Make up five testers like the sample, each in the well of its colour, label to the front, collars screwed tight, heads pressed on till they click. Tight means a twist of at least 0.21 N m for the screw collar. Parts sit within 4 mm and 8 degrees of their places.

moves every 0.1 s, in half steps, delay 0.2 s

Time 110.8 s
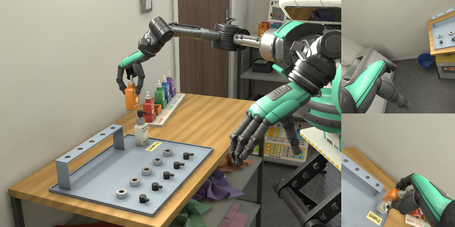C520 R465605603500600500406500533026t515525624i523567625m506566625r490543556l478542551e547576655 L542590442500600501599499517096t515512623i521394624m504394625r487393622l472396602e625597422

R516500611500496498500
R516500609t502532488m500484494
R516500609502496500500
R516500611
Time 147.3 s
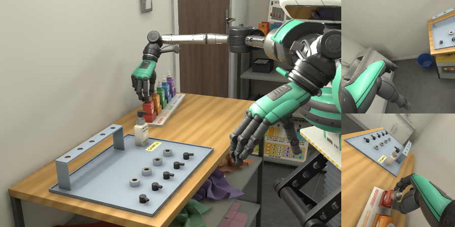C520 R472631659500600500457500410027t515526625i524567626m506568625r490540566l479539559e560580664 L542590442500600501598499517096t515512623i521394624m504394625r487393622l472396602e625597422

R500500500500504500500t501507498i499497499m500498499r500500499
R500500500500526500500t501513497i499495498m500496498r500500497l500500497
R500500502500552500500t502516495i499493497m500493497
R502500502500578500500t502514496r500500497
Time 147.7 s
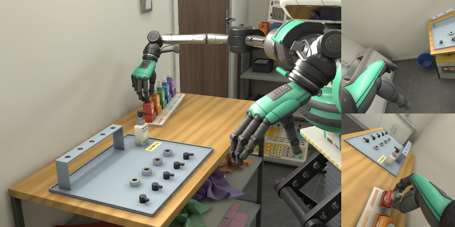C520 R472630659500600500456500410024t515526625i524565626m506566626r490540566l479539559e560580664 L542590442500600501598499517096t515512623i521394624m504394625r487393622l472396602e625597422

R504500503502594500500t502515496i499492498m500492497r500500497l501501498
R502500500502594502500l501501498
R500500498500590502500r500500497l501501498
R500500498500588502500r500500497l500500498
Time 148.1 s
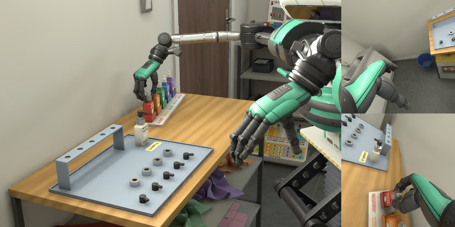C520 R472631659501600500417501444022t514528624i524564625m506566625r490540562l479540556e573577670 L542590442500600501599499517096t515512623i521394624m504394625r487393622l472396602e625597422

R502500500500586502500
R502500500500586500500t503515496r500501497l500500498
R500500500500594500500
R500500500500604500500
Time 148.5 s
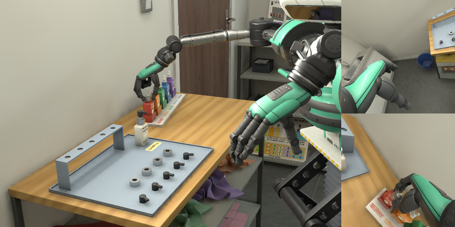C520 R472631659500600500400500505022t514528624i524564625m506566625r490540559l479540554e580575672 L542590442500600501598499517096t515512623i521394624m504394625r487393622l472396602e625597422

R500500500502610500500r499501499l500501499
R500500500502612498500e420516471
R498500500500614498500
R498498500502614498500r500501499l500501499
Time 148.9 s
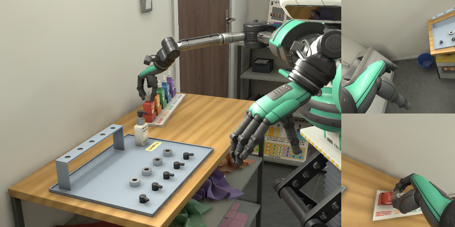C520 R473631659499600499429500571022t514528624i524564625m506566625r490541557l479541552e572578670 L542590442500600501598499517096t515512623i521394624m504394625r487393622l472396602e625597422

R500500498500614498500
R502500498500612498500e414510435
R503500496501584496500
R503498496501540496500
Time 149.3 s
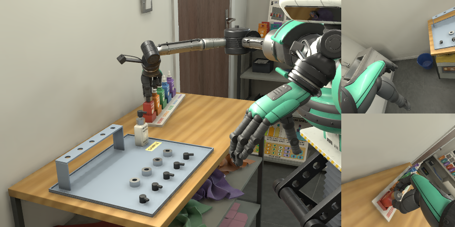C520 R472631659498600500504500600022t514528624i524564626m506566625r490542556l478542551e554581660 L542590442500600501599499517096t515512623i521394624m504394625r487393622l472396602e625597422

R502500498500510498500
hold
R502498500500500500500t503514496r500501500
R500498500t502507499i499497499m500496499
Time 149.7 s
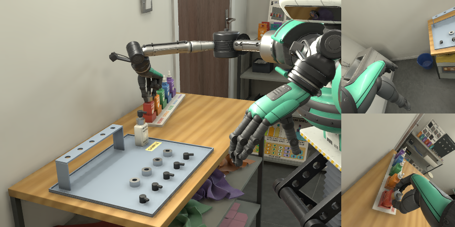C520 R472631659500600500541500591022t514528624i524564625m506566625r490542556l478542551e545582653 L542590442500600501599499517096t515512623i521394624m504394625r487393622l472396602e625597422

R500498500500498500500t500499500i500501500m500501500r500499500
R500500500500484500500r500499500
R500500500500464500500t500499500i500502500m500502500
R500498500500436500500t500498500i500502500m500502500
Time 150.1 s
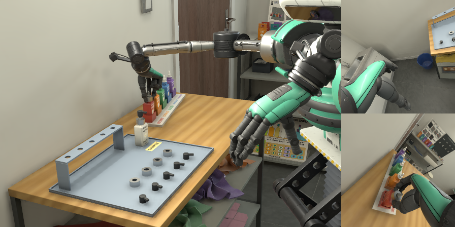C520 R472631659500600500541500591023t515527625i524565626m506566626r490543556l478542551e546582653 L542590442500600501598499517096t515512623i521394624m504394625r487393622l472396602e625597422

R500498500500408500500t500497500i500503500m500503500
R502500500500392500500t500493500i500507500m500506500r500499502l500499501
R502500500498388500500t500495500m500504500r500499506l501498505
R502498500498386500500t500497500i499504500r500499505l500498504
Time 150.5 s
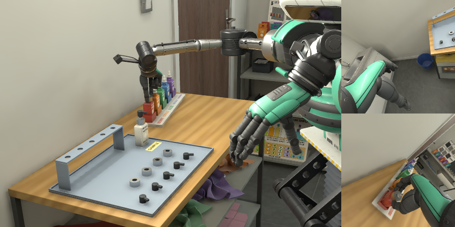C520 R472631659500600500497500600028t515525625i524567626m506569626r490542556l478542551e554581660 L542590442500600501599499517096t515512623i521394624m504394625r487393622l472396602e625597422

R500498500498386500500l501498506
R500498500498392502500r500500502
R500498500498400502500r500500502l501499504
R500498502498406502500r500500502
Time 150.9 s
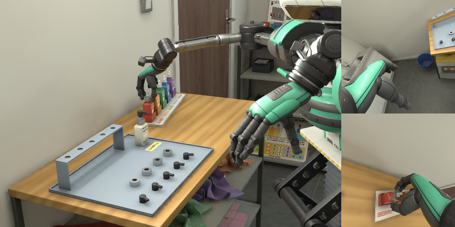C520 R472631659501600500424501565038t514520625i524573626m506573626r490541561l478540556e572578670 L542590442500600501599499517096t515512623i521394624m504394625r487393622l472396602e625597422

R500500502498410502500r500500502
R498498502498412502500r500500502
R497498504498412502500r500500502
R498498502498412502500
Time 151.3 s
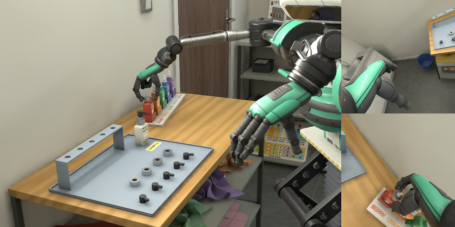C520 R473631659501600501400501500038t514520625i524573626m506573626r490541564l479539559e580576672 L542590442500600501599499517096t515512623i521394624m504394625r487393622l472396602e625597422

R498498502498408502500
R498498500498400500500e420514471
R498498500498402500500
R496496497498438500500
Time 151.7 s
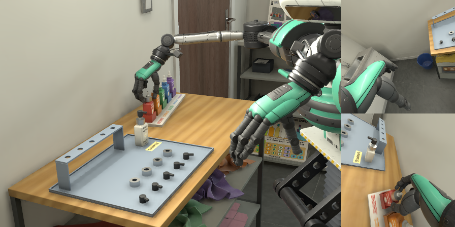C520 R472631659500600500421500439038t514520625i524573626m506573626r490541566l479539560e573578670 L542590442500600501599500517096t515512623i521394624m504394625r487393622l472396602e625597422

R500500498500476500500
hold
hold
R502500502t501504500i500496500m500496500
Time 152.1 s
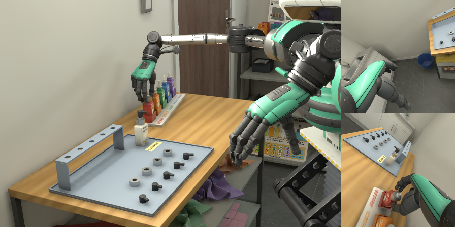C520 R472631659500600499457499410038t514520625i524573626m506573626r490541566l479539560e560580664 L542590442500600501599499517096t515512623i521394624m504394625r487393622l472396602e625597422

Rt501506500i500494500m500494500
Ri500494500
R502500500t500505500i500494500m500494500
Rt500505500i500494500m500494500
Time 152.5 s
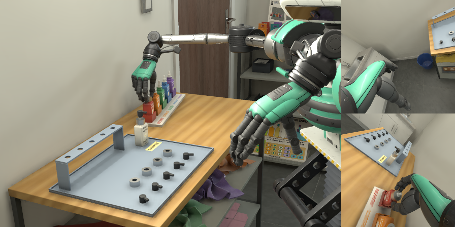C520 R472631659500600500457500410032t515523625i524570626m506570626r490541566l479539560e560580664 L542590442500600501599499517096t515512623i521394624m504394625r487393622l472396602e625597422

Ri500494500m500499500
Rt500503499i500498499m500498499
R500500502500504498500t500509497i499496498m500495497r500500499l500501499
R500500502500526498500t501513496i499494497m500493497r500500497l500500497
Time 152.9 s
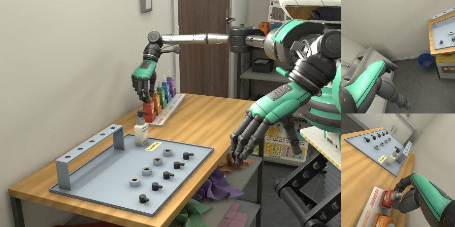C520 R472631659500600500457500410024t515526625i524565626m506566626r490541566l479539560e560580664 L542590442500600501598499517096t515512623i521394624m504394625r487393622l472396602e625597422

R500500500500554500500t501511497i499495498m500494498l501500497
R504500501500578502500i499495499r500500497l501500497
R504500501500594502500t502513497i499494499m499493498r500500497l501501497
R502500500500596502500t502514496i499493498
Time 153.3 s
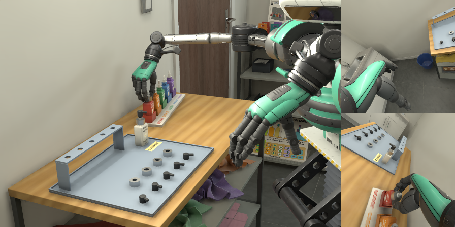C520 R472631659501600500440501420022t515527624i524564625m507565625r490541563l479539557e565579667 L542590442501600501599499517096t515512623i521394624m504394625r487393622l472396602e625597422

R502500500500590502500r500500497l500500498
R502500500500588500500l500500498
R500500498500588500500t502513497r500501497l500500498
R500500498502590500500
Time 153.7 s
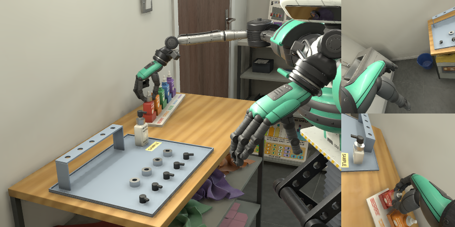C520 R473631659500600500403500474022t515528624i524564625m506565625r490541560l479540554e579576672 L542590442500600501598499517096t515512623i521394624m504394625r487393622l472396602e625597422

R500500500502596500500
R500500500502606500500r499501498l500501499
R500500500502610500500
R500500500502612500500e416516468
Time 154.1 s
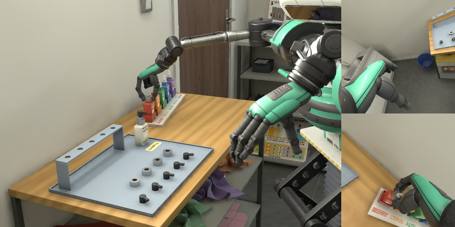C520 R473631659500600500408500540022t515528624i524564625m506565625r491541557l479540552e578576671 L542590442500600501598499517096t515512623i521394624m504394625r487393622l472396602e625597422

R500500500500614500500
R500500498500614498500m500493497r500501500l500501499
R500500498500612498500e405514440
R500500498500612498500
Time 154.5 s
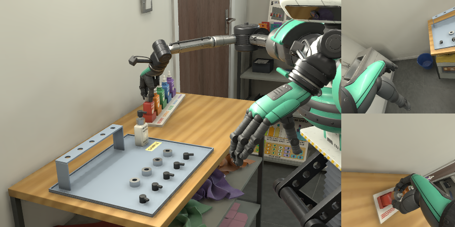C520 R473631659499600499466500594022t515528624i524564625m506565626r490542556l478541551e563579666 L542590442500600501598500517096t515512623i521394624m504394625r487393622l472396602e625597422

R500498498502580498500
R503500496501536496500
R502498498500508498500
R502498500
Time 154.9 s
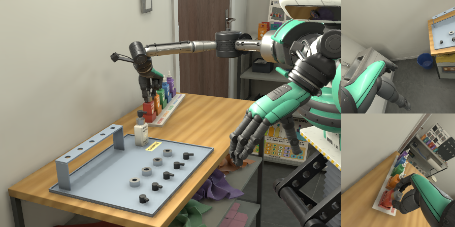C520 R472631659499600500538500593022t515528624i524564625m506565625r490543556l478542551e547582654 L542590442500600501598499517096t515512623i521394624m504394625r487393622l472396602e625597422

Rt503514496
Rt503512497
Rt501506499i499497499m500497499
R500498500500498500500t499500500i500501500m500501500
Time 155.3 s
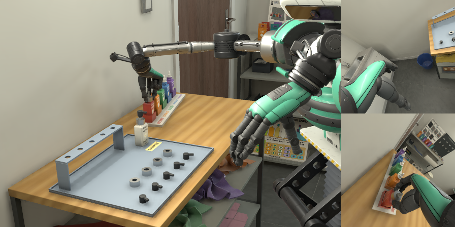C520 R473631659500600500541500591022t515528624i524564625m506565625r490543556l478542551e546583653 L542590442500600501599499517096t515512623i521394624m504394625r487393622l472396602e625597422

R500498500500482500500t500499500
R500500500500460500500t500498500i500502500m500502500
R502500500500434500500t500498500i500502500m500502500
R502498500500412500500t500496500i500504500m500504500
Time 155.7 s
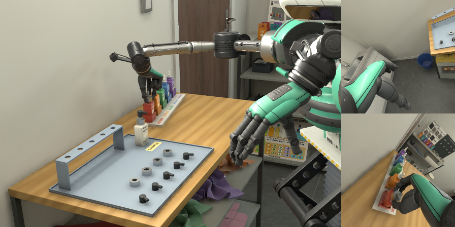C520 R472631659500600500536500593025t514526624i524566625m506567626r490543556l478542551e547582654 L542590442500600501599499517096t515512623i521394624m504394625r487393622l472396602e625597422

R502498500500400500500t500494500i500506500m500506500r500499502l500499504
R500500500498394500500t500496500r500498506l500499503
R500500500498394500500r500499504l501498506
R500498500498394500500l500499503
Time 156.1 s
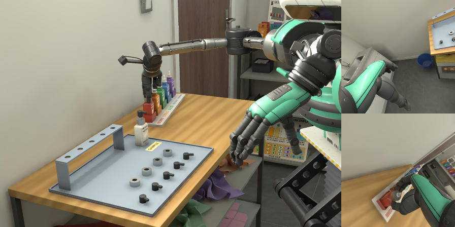C520 R473631659500600500478500598033t515522624i524570625m506570626r490543556l478541551e559581663 L542590442500600501599499517096t515512623i521394624m504394625r487393622l472396602e625597422

R500498500498394502500r500498503
R500498502498396502500r500498504l500500502
R500496502499426504500
R500496502499468504500r500500502
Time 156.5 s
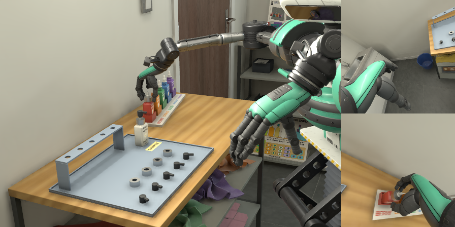C520 R473632659501600500416501554038t515520624i524573625m506573626r490541561l478540556e575577671 L542590442500600501599499517096t515512623i521394624m504394625r487393622l472396602e625597422

R500498502498492502500r500501501l501500502
Rr500501501
hold
R500500500t500501500i500499500m500498500r500500501
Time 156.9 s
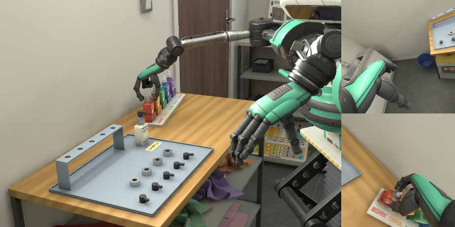C520 R472631659500600500403500523038t515520624i524573625m506573626r490540565l478540558e580575672 L542590442500600501598499517096t515512623i521394624m504394625r487393622l472396602e625597422

Rt500505500i500495500m500494500
R500502498
R500502498t500505500i500495500m500494500
Rt500504500i500495500m500494500
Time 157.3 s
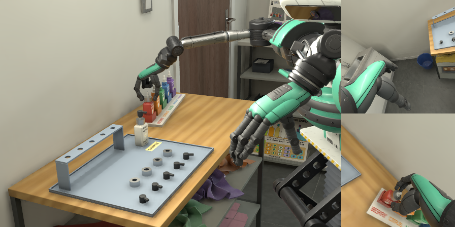C520 R472631659500600500403500523032t515523624i524570625m506570626r490540566l479540559e580575672 L542590442500600501599499517096t515512623i521394624m504394625r487393622l472396602e625597422

Rt500504500i500495500m500494500
Rt500501500i500498500m500497500
Rt501509498i499497499m500496498r500500499
Rt502522493i498491497m500491495r500500497l500500498
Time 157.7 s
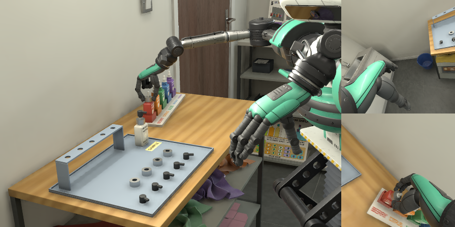C520 R472631659499600500403500523024t515526625i524565626m506564626r490540566l479539559e580575672 L542590442500600501599499517096t515512623i521394624m504394625r487393622l472396602e625597422

R500500500500520500500t503532488i498486495m500486493
R500500500500546500500t503531488i498485495m500486493r500500497l501500497
R500498498500552500500t503531488i497484495m499484493r500500497
R500498498500542500500r500500497l501501498
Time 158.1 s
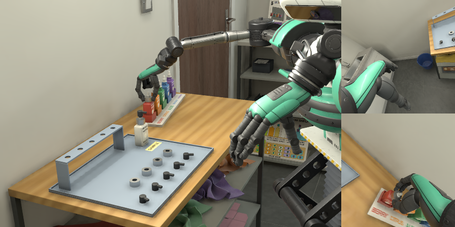C520 R472632659500600500405500533021t515528624i524565625m506564625r490540564l479540558e579576672 L542590442500600501598499517096t515512623i521394624m504394625r487393622l472396602e625597422

R500498500500544500500t504531488r500500497l500500498
R500500500500556498500
R500498500502554498500r500500497l500500498
R500498498502544500500
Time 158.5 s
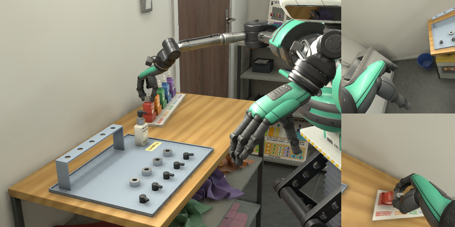C520 R472632659499600499423500564020t514529624i523565625m505564625r490540560l479540555e575577671 L542590442500600501598499517096t515512623i521394624m504394625r487393622l472396602e625597422

R500498498500536500500
R500500500500532498500r500501498l500501498
R500500500500532498500
R500498500500532500500
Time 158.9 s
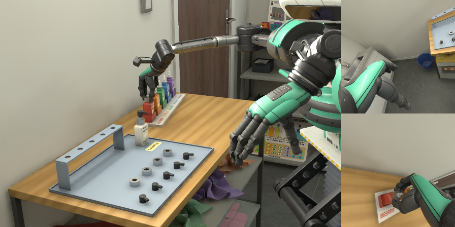C520 R472632659499600500447500585020t515529624i523565625m505564625r490540558l479540553e568580668 L542590442500600501599499517096t515512623i521394624m504394625r487393622l472396602e625597422

R502498500500532500500i498484494r499502499l500501499
R502498498502532500500
R500498498502532500500
R500498500500532498500
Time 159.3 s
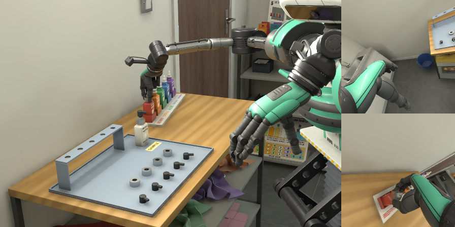C520 R473632659499600500468500595020t514529624i524565625m505564625r490542556l478542551e563581665 L542590442500600501598499517096t515512623i521394624m504394625r487393622l472396602e625597422

R500498500500534498500e473498483
R500498498500534500500
R502498498500524500500
Rt510531488m500483492r500501500
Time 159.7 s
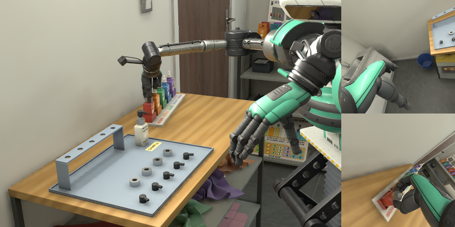C520 R472632659500600500492500600020t511529624i524564625m506564626r490542556l478542551e557582662 L542590442500600501598499517096t515512623i521394624m504394625r487393622l472396602e625597422

R502498500
hold
Rt512531488m498482492
Rt511528490i497487496m498484493
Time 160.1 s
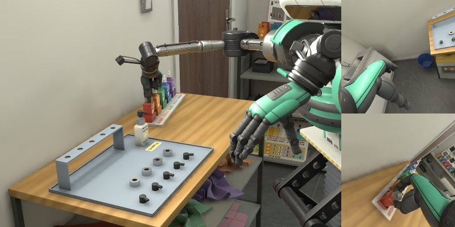C520 R472632659500600500499500600020t510529624i524563625m507565626r490543556l478542551e554583660 L542590442500600501599499517096t515512623i521394624m504394625r487393622l472396602e625597422

Rt505513496i499494498m499492497
Rt499500500i500499500m501500500
R500496500t499499500i500501500m501501500
Rt499499500i500502500m501502500
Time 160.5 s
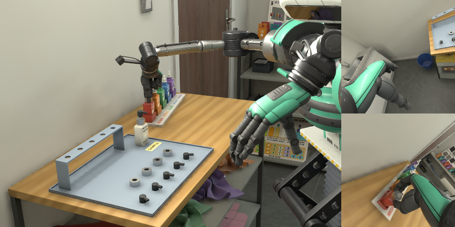C520 R473632659500600500499500600021t511528624i524564625m507565626r490543556l478542551e554583660 L542590442500600501599499517096t515512623i521394624m504394625r487393622l472396602e625597422

Rt500499500i500503500m500502500
Rt500497500i500504500m500504500
R500488500t502491500i500509500m499508500r500498503l501498502
R500474500t504492500i499510500m499508499r500497504l500499503
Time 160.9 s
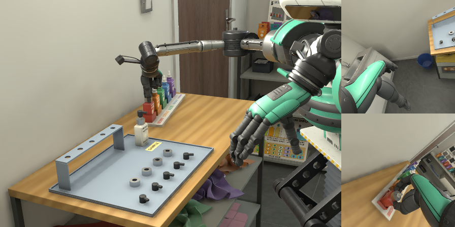C520 R472631659500600500499500600026t510526624i525567625m508567626r490543556l478542551e554582660 L542590442500600501599499517096t515512623i521394624m504394625r487393622l472396602e625597422

R500466500i499506500r500498506l501498506
R502464500t503498500l500499504
R502474500
Rr500500502l500500502
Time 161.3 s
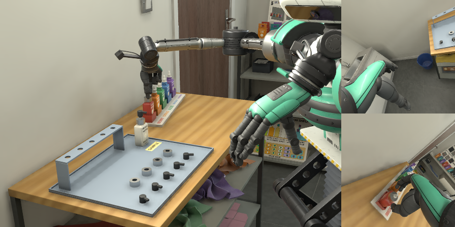C520 R472626659500600500499500600043t514518624i524576625m507576625r490540561l478540555e554582660 L542590442500600501599499517096t515512623i521394624m504394625r487393622l472396602e625597422

R500498500r500500502
Rr500500502
Rr500500502l501500501
R499490492500498500500l501500501
R500478478500494500500
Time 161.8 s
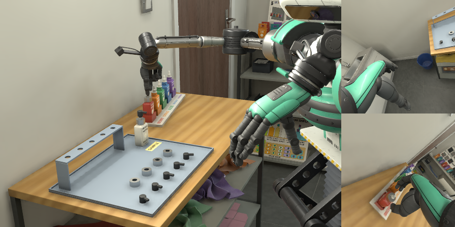C520 R473624659500600500499500600044t515517624i524576625m507576625r490540565l478540558e554581660 L542590442500600501599499517096t515512623i521394624m504394625r487393622l472396602e625597422

R499472453500488500500
R497472428500482500500
R497480408500476500500
R497492396500472500500
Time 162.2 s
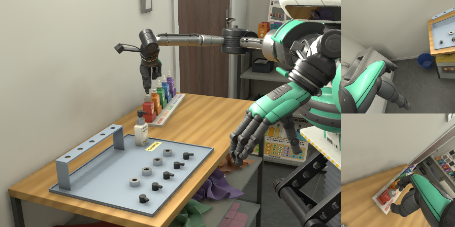C520 R472619652500600500493500600044t515517624i524576625m507576625r490540566l479539559e553580659 L542590442500600501598499517096t515512623i521394624m504394625r487393622l472396602e625597422

R498500392500470500500
R498502390498468500500e474502477
R498500392498464500500e472498474
R498498392498464500500e469500470
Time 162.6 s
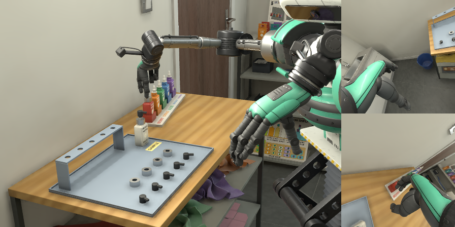C520 R472618630499600501472499596044t515517624i524576625m507576625r490540566l479539559e548582656 L542590442500600501598499517096t515512623i521394624m504394625r487393622l472396602e625597422

R497500394500464500500
R497500396500462500500
R497502398498462500500
R497506398498464500500
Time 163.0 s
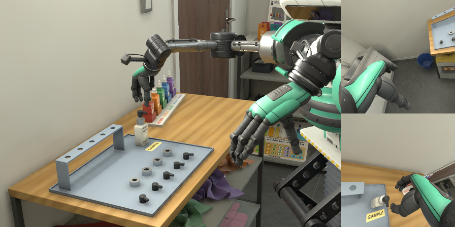C520 R471618607499600501448499585044t515517624i524576625m507576625r490540566l479539559e542582649 L542590442500600501599499517096t515512623i521394624m504394625r487393622l472396602e625597422

R498518400500464500500e473504460
R500532402500464500500
R498542404498462500500
R498548404498462500500
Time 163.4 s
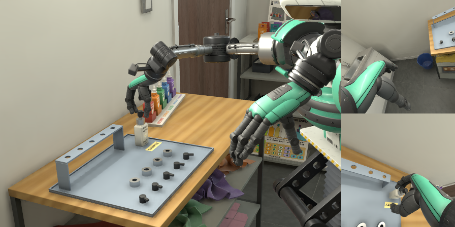C520 R471620585500600501427499568044t515517624i524576625m507576625r490540566l479539559e536583641 L542590442500600501598500517096t515512623i521394624m504394625r487393622l472396602e625597422

R498548404498464500500
R498548404500468500500e479516451
R498548404500470502500e479514447
R498546404498470502500e482518444
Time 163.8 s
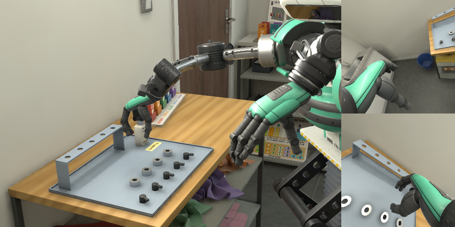C520 R471630564501600500411501546044t515517624i524576625m507576625r490540566l479539559e531587631 L542590442500600501599499517096t515512623i521394624m504394625r487393622l472396602e625597422

R497544406498472500500e487520441
R498546412500478500500e489520439
R499538429500486502500e492516446
R499530449498494502500e495512460
